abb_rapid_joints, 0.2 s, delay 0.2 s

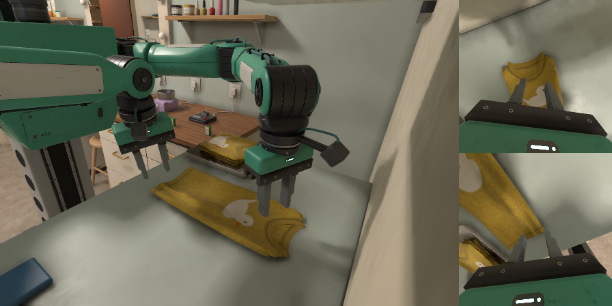R joints 99 24 -96 116 -85 74 -62, 455 8 81, 0 17 -99, -45 -88 -15, 39. L joints 94 11 -94 61 92 -90 23, 731 50 82, 2 5 -100, -45 -89 -5, 39. Torso joints 591. Base. Camera 852 -297 360, -49 75 -44, 83 56 3
T_ROB_R: MoveAbsJ [98.7,24.2,-96.4,116.5,-84.7,74.3,-61.7], vmax, fine, tool0;
T_ROB_R: g_MoveTo 39.0;
T_ROB_L: MoveAbsJ [94.0,11.2,-93.9,60.8,92.0,-90.5,23.0], vmax, fine, tool0;
T_ROB_L: g_MoveTo 39.3;
Set_torso [590.6];
Set_base [0.0,0.0,0.0];

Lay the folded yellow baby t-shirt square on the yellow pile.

T_ROB_R: MoveAbsJ [99.2,24.4,-97.1,114.6,-84.1,73.1,-46.4], vmax, fine, tool0;
T_ROB_R: g_MoveTo 45.5;
T_ROB_L: MoveAbsJ [93.0,17.9,-91.5,67.5,92.8,-88.8,6.3], vmax, fine, tool0;
T_ROB_L: g_MoveTo 43.3;
Set_torso [591.8];
Set_base [0.0,-0.1,0.0];
